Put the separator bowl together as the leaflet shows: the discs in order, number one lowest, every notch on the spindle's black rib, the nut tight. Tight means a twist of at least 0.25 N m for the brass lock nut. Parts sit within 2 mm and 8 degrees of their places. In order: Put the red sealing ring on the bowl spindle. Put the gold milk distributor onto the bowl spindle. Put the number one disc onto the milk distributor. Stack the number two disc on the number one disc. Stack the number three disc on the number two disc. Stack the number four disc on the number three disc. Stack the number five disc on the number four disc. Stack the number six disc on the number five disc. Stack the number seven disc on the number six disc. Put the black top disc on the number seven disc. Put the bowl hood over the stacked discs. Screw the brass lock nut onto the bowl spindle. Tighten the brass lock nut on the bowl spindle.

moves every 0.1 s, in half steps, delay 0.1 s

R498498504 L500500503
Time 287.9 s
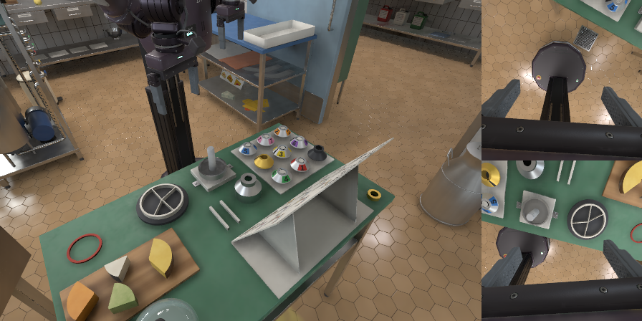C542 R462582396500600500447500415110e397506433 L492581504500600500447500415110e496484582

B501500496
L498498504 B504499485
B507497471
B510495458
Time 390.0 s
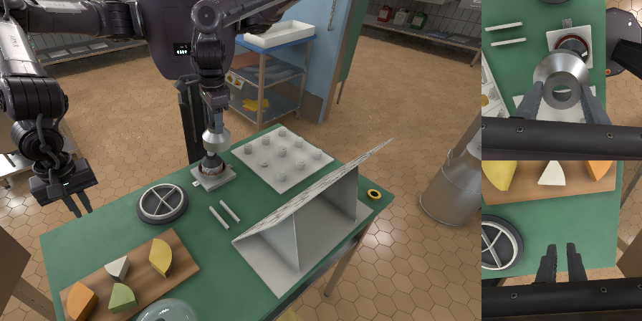C542 R407627345500600499420499441013e368536401 L480612414501600500459500591049e543520435

L477520510
hold
hold
hold
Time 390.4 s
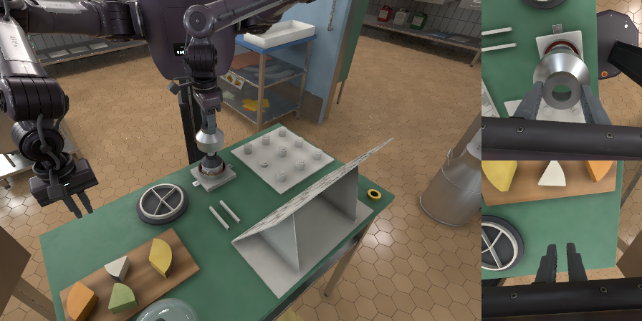C542 R408627344500600499420499441013e368537401 L476615416500600500459500591049e540522432

hold
hold
L496534495
L496566495
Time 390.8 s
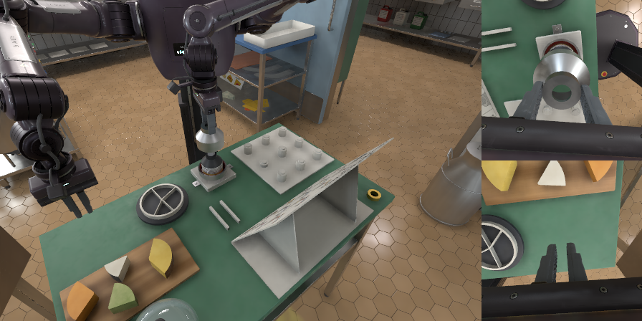C542 R407627345500600499420499441013e368537401 L476616416500600500459500591049e540522432

L496582495
L496582495e506536488
L498566497
L498548497
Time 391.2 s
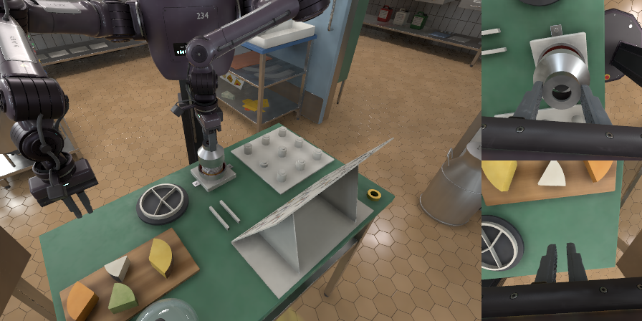C542 R407627344500600499420499441013e368536401 L475634416500600501459500591049e537531427

L499538496
L499532496
L499522498
hold
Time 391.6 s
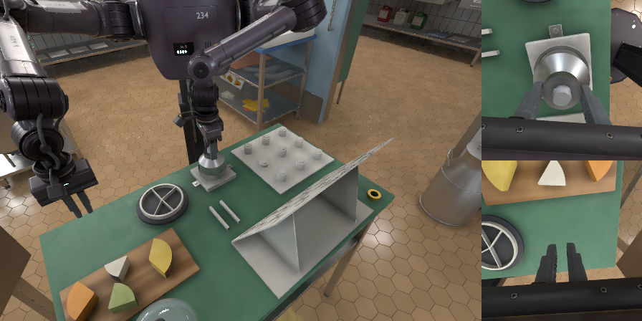C542 R407627345500600499420499441013e368536401 L475641416500600501459499591049e536536424

hold
L498502497499500498510
hold
hold
hold
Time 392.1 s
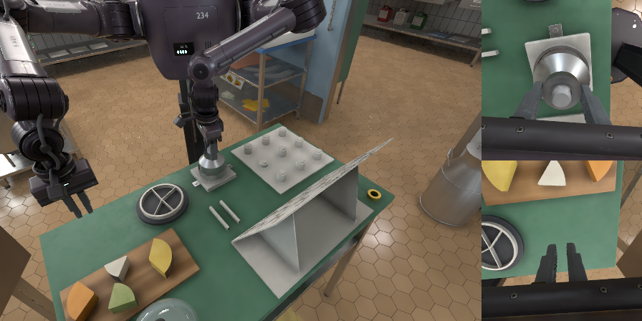C542 R407627344500600499420499441013e368536401 L475641416500600500459500591049e535536424

L499504496
hold
hold
hold
L500470497
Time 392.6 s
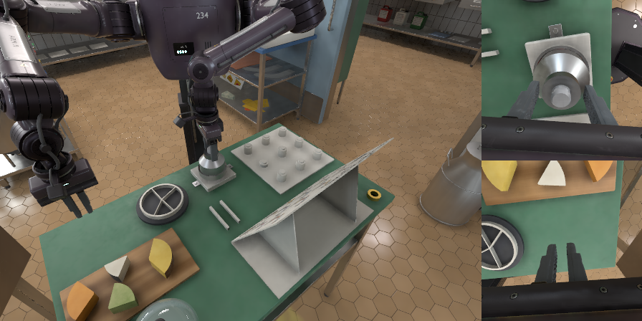C542 R407627345500600499420499441013e368536401 L475642416500600500459500591059e535536424

L510440497501500502496
L549448498500496503500e584458554
L588470500499492506500e617472577
L611490503498492507500e634492596
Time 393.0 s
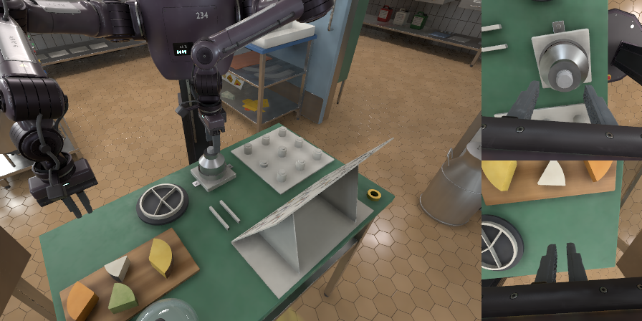C542 R407627345500600499420500441013e368537401 L483631416499600499457500590059e549529433

L617504501496492508500e634508612
L617510501496492508500e622516626
L615510502496492508500e609524638
L614508504496492508500e599548649
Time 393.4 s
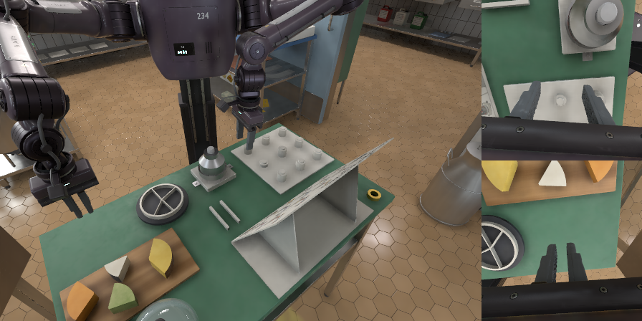C542 R408627344500600499420499441013e368537401 L507631417492600496452500588055e567531449

L615508502495490506500e582562654
L618510503496490505500
L618510500496492505500
L618510500495490506500
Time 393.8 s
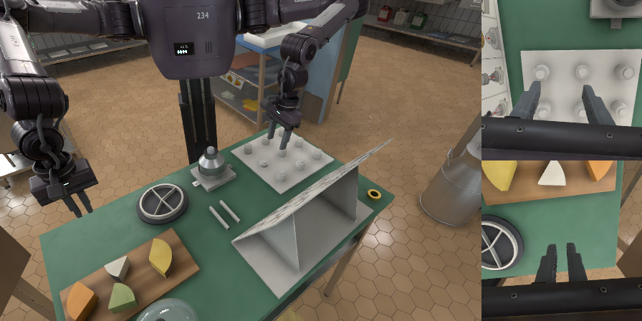C542 R407627345500600499420499441013e368536401 L536632418486599491446500584055e584543481

L618510503495490506500
L618510503495490506500
L620508499495490506500
L618512493495492506500
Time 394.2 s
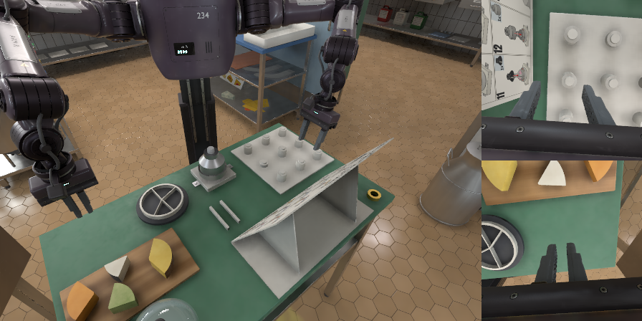C542 R407627345500600499420499441013e368536401 L563634419480597486440500580055e586551497

L616516484495492504500
L613522466497494502500
L604530448497494502500
L591536428e500502424
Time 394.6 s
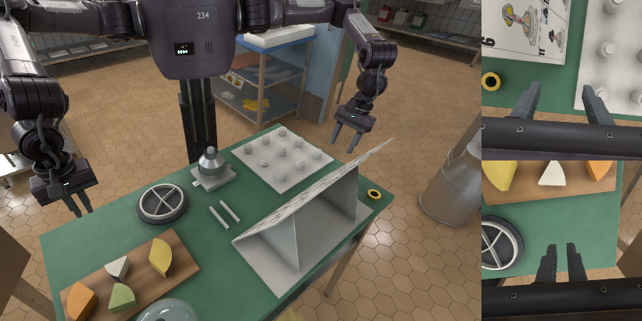C542 R407627345500600499420499441013e368536401 L589638415477595481436499577055e586550491

L577542416
L562546417
L552546420
L534548433
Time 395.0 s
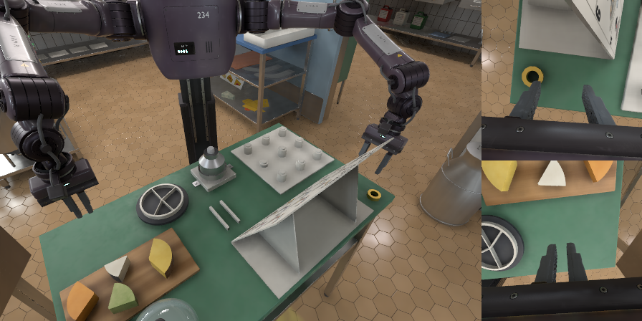C542 R408627344500600499420499441013e368536401 L605646400476595481435499576055e583552472

L514550449
L501538472
L496518488
hold
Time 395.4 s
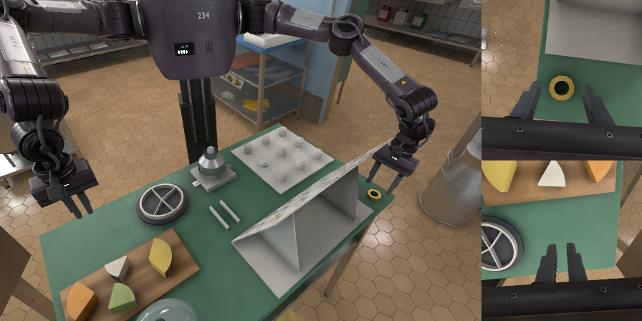C542 R408627344500600499420499441013e367536402 L610655389477595481435500576055e575560454

hold
hold
hold
hold
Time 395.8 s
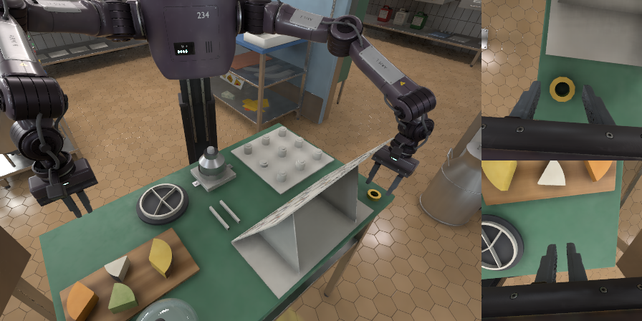C542 R407627345500600499420499441013e367536402 L610655389477595480435500576055e575560454

L496506498
L497504500
L497502500
hold
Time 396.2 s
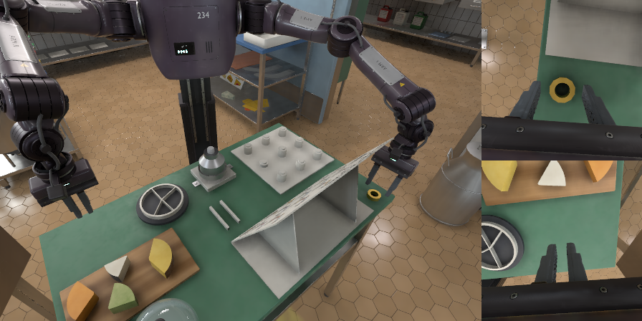C542 R407627344500600499420499441013e368536401 L610656389477595480435500576055e575560454

hold
L500522503498496501500
L500542507498492501500
L499548506
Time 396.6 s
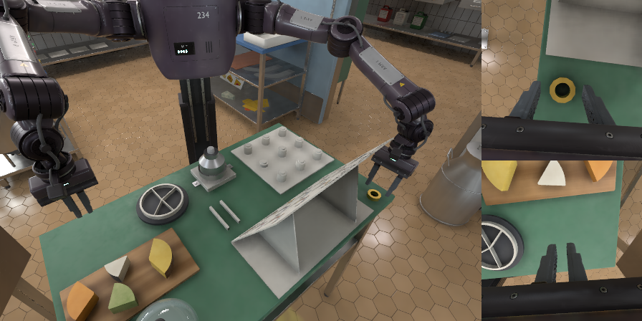C542 R407627345500600499420499441013e368536402 L610659390477595479433500575055e575563455

L499540498
L498524497
hold
hold
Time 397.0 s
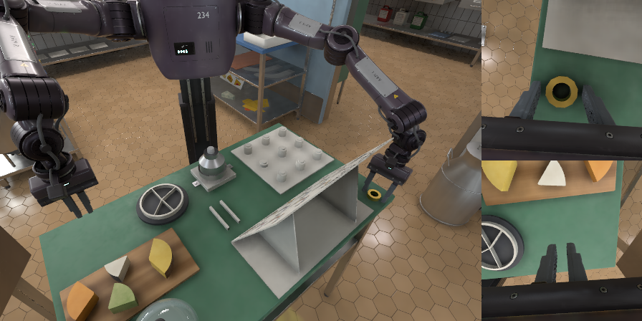C542 R407627344500600499420499441013e368536402 L610666390477595479432500574055e574567453

L496500501500500500472
hold
L496502498
hold
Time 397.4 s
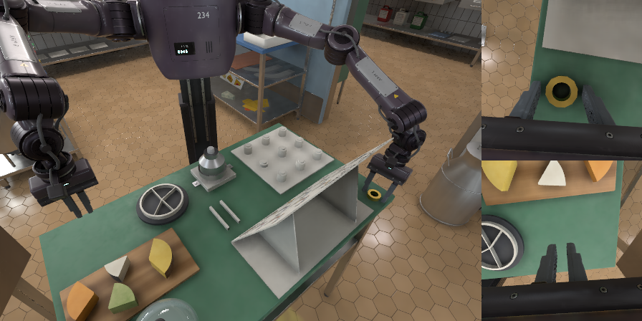C542 R407627345500600499420499441013e367536402 L610665390477595479432500574055e574567453

hold
hold
hold
hold
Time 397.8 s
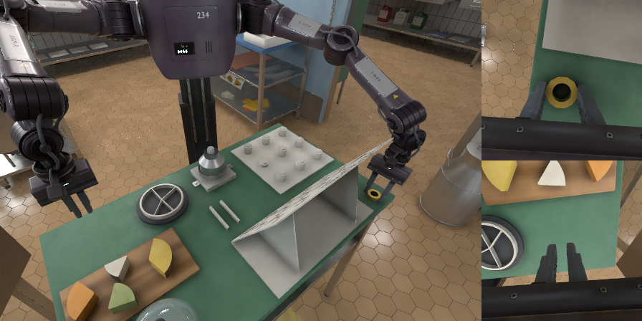C542 R407627345500600499420499441013e368536401 L610665390477595479432500574040e574567453

L498482501
L498456504
L491430514
L478416534
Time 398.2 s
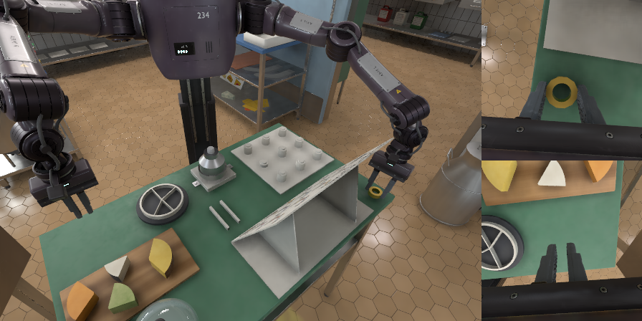C542 R408627344500600499420499441013e368536402 L610659391478595479432500574040e578560459

L455424560501500502500
L434440578e539488636
L421446581e525500637
L414450576501500502500
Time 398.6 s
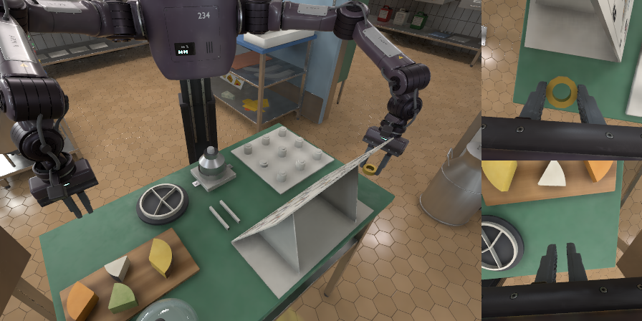C542 R407627345500600499420499441013e367536402 L602644403478595478432501573040e585554480

L401460558501498502500
L388470541501496502500
L379480517501494502500
L374488501502494503500
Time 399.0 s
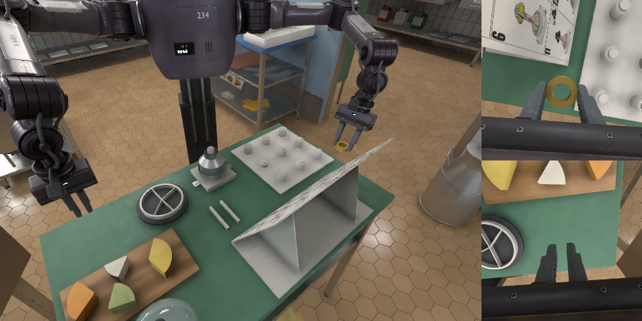C542 R407627345500600499419499441013e368537402 L578633418479595477430501572040e586555503

L371492490502494503500
L371494486501492502500
L371494486500492500500
L372494487500492500500
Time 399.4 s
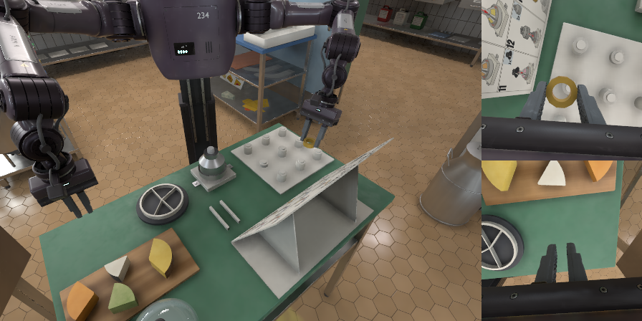C542 R407627345500600499420499441013e368537401 L553632417479595477427500568040e586554499

Re496490505 L373494486501492502500e500488457
L373496486501494502500
L372494485501494502500
L373494486501492502500
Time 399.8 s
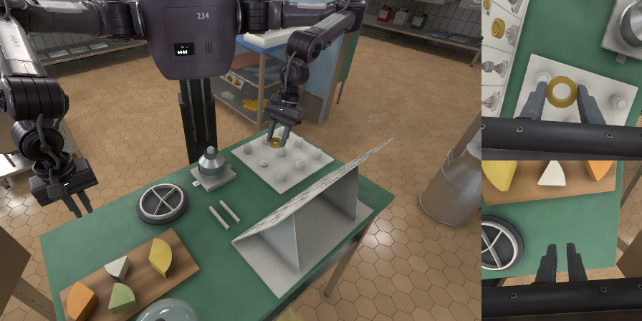C542 R407627345500600499420499441013e368536401 L525630415481595476423501564040e585552480

L375494488500492500500e468488409
L374494491500492500500e450478402
L375496498498492501500e439474408
L379500507500492500500e429480414
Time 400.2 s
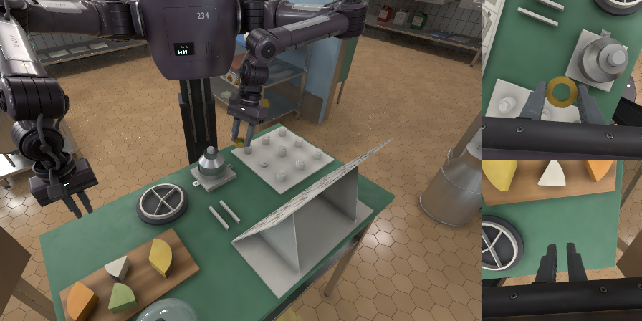C542 R407627344500600499420499441013e368537401 L493628413483595475419500558040e568546445

L406510509501494502500e442496441
L440524508
L472522503
hold
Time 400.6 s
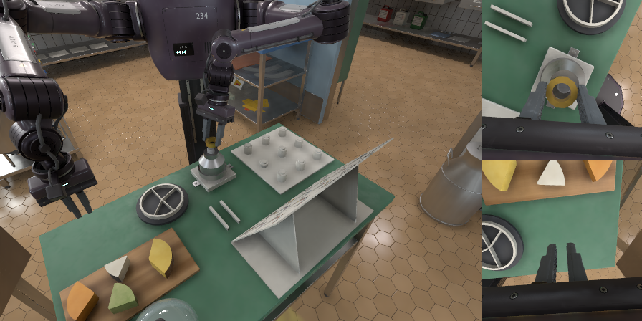C542 R407627345500600499420499441013e368536401 L475631416483595474417500555040e555547433

L499502496500500500500
hold
L498502497
L498510497
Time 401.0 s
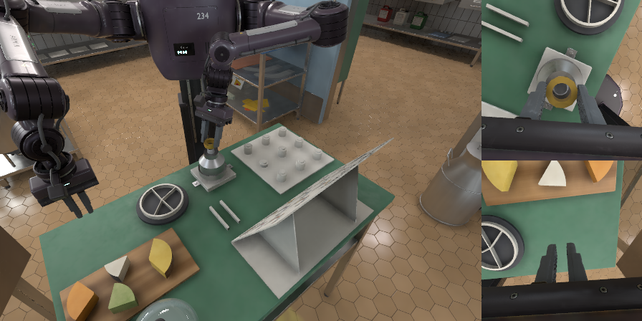C542 R408627344500600499420499441013e368536401 L475631416483595474417500555040e555547432

L498520494499500498500
L498524494
L499522496
hold
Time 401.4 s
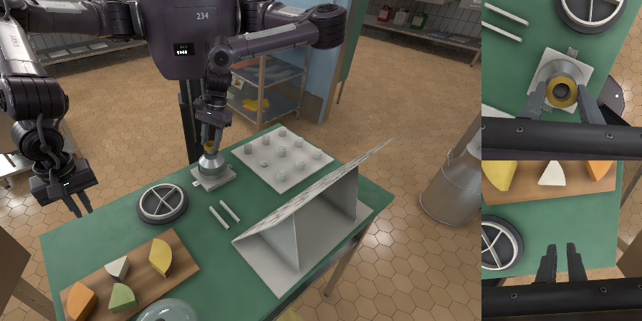C542 R407627344500600499420499441013e368536401 L475635415483595473417501555040e555550432

L497506500502500499500
hold
hold
L497504500511500491500
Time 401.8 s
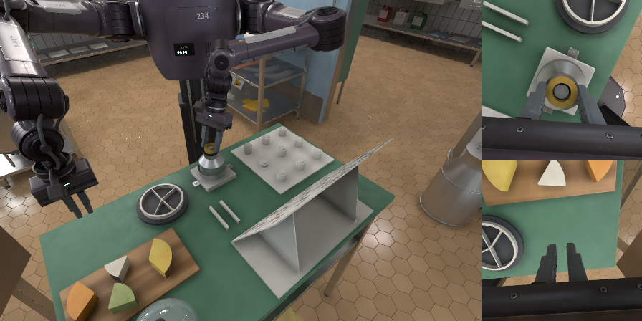C542 R407627344500600499420499441013e368536401 L475635415483595473416501555040e555550432

L497504500520500487500
L498506501523500485500e480472490
L498506501525500483500
L498506501525502483500
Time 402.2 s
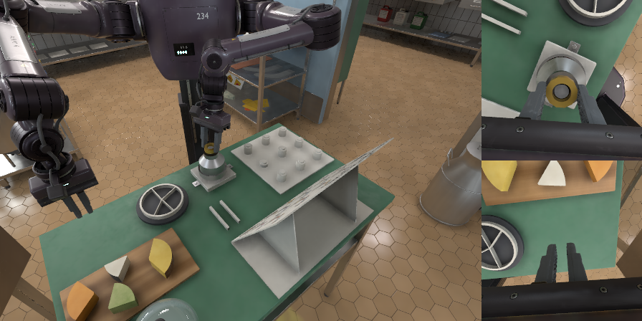C542 R407627344500600499420499441013e368536401 L475635415491598484416501555040e549547428

L500506500523508485500
L498504501514544489500
L499504498505586496500e509476508
L499504498502602499500
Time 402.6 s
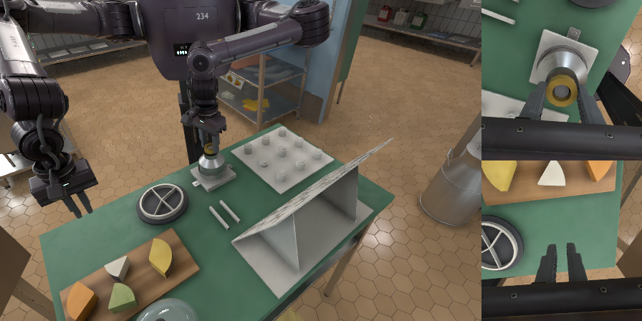C542 R407627344500600499420499441013e368536401 L475636416500600499432501573040e541543425

L499504498502604499500
L499504498502606499500
L499504498502606499500e514474512
L499504498499604498500
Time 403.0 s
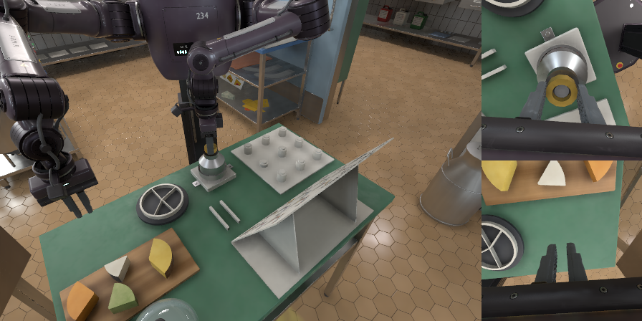C542 R407627345500600499420499441013e368536401 L475636416500600499496501600040e540541425

L499504498499604498500e510470513
L498504497499604498500
L498504497500604500500
L498504497500606500500e511472514
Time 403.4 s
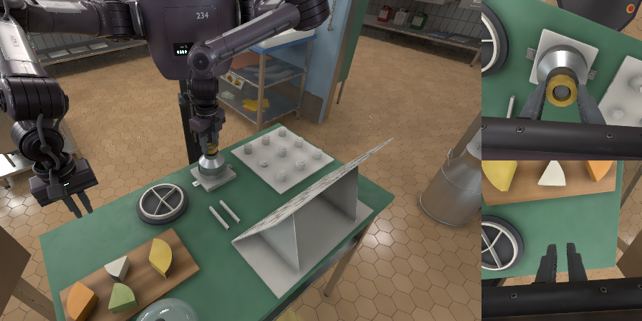C542 R407627344500600499420499441013e368536401 L475636416499600500569501572040e538535426

L498504497500606500500
L498504497500604500500
L498504497500604500500e507468515
L496504495500604500500
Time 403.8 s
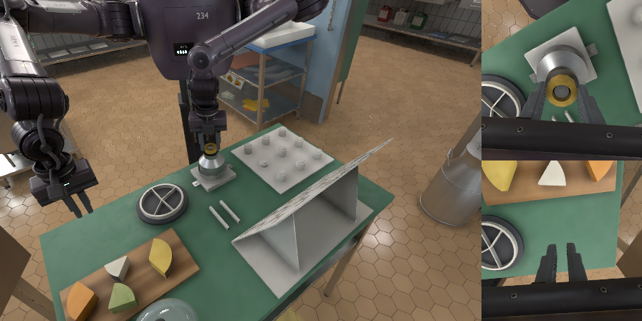C542 R407627345500600499420499441013e368536401 L476636416499600500599501489040e535528427

L496504495500604500500
L495504496500604500500e502468516
L495504496500604500500
L495504496500604500500
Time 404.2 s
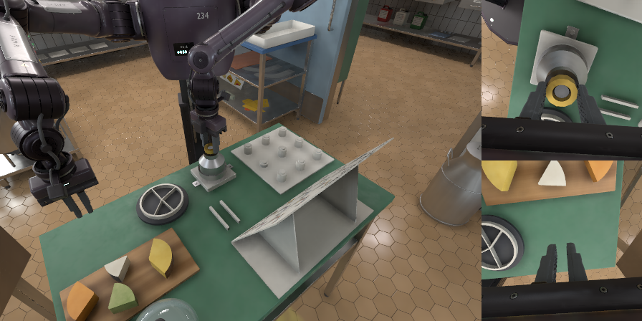C542 R408627345500600499420499441013e368536401 L476636416500600501569501427040e532524428

L495504496500604500500e499466516
L496504498500606500500
L496504498500606500500
L496504498500604500500
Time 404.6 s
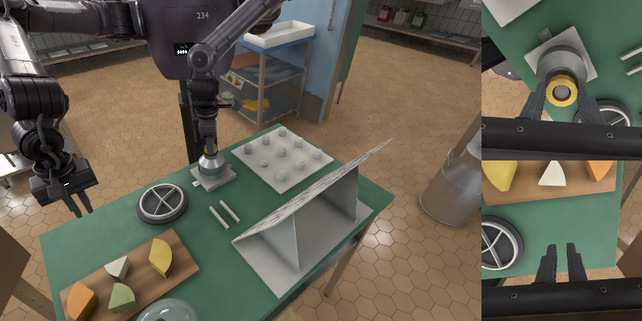C542 R407627344500600499420499441013e368536401 L476636416500600501495501400040e527518429

L494504499500604500500e491466522
L494504499501604502500
L494504499501598502500
L494504499500560500500
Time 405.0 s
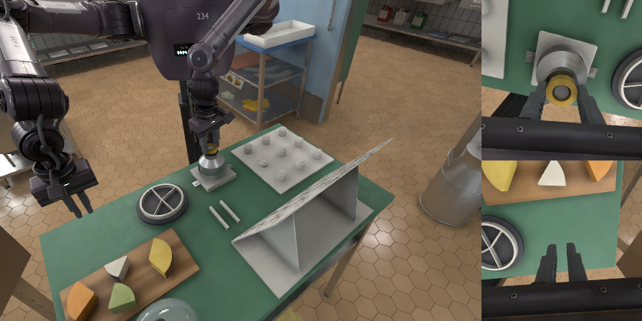C542 R407627344500600499420499441013e368537401 L476636416501600500425501434040e521513431

L496504501500520500500
hold
hold
L496504501501500502510
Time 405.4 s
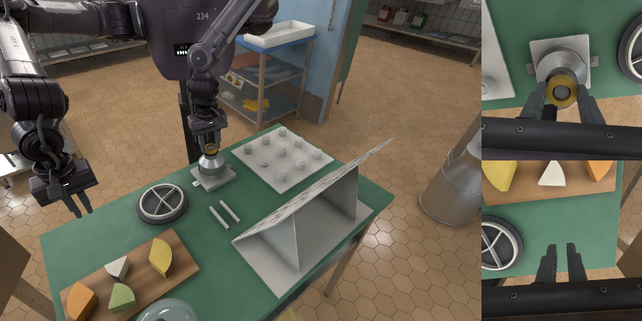C542 R407627344500600499420499441013e368536401 L476636416501600500410501457040e519511432

L496504501501500502509
hold
hold
hold
L498504494
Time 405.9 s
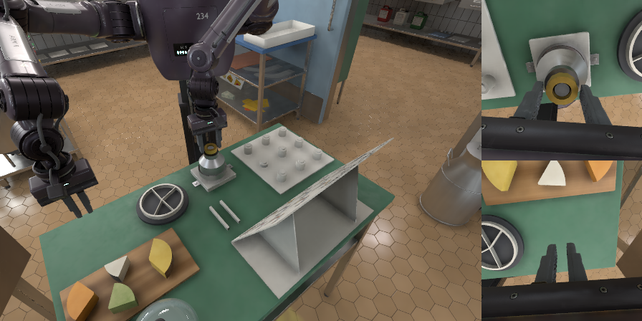C542 R407627345500600499420499441013e368536401 L475636416500600500409500457049e520512432

L500504493500492500500
L500504493500454500500
L499502496500414500500e537506502
L498502497500400500500
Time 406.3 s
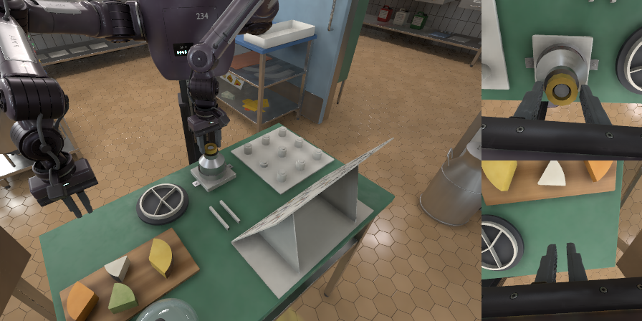C542 R407627345500600499420499441013e368536401 L475636416500600500423500436049e521513432

L498504497502398499500
L498504497502396499500
L499502496500396500500
L499502496500396500500e544514504
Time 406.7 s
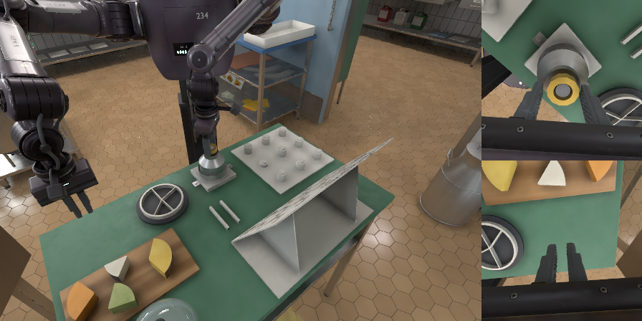C542 R407627345500600499420499441013e368536401 L475636416500600501492501400049e526518429

L499504496500396500500
L498504494499396498500
L496502495499396498500
L498504497500396500500e536516505
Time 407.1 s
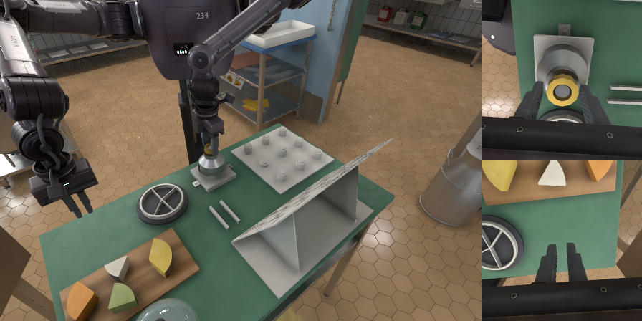C542 R407627345500600499420499441013e368536401 L475636416499600500574500432049e532525427

L499504496500396500500
L499502496502396499500
L498504497502396499500
L498504497500398500500e533518507
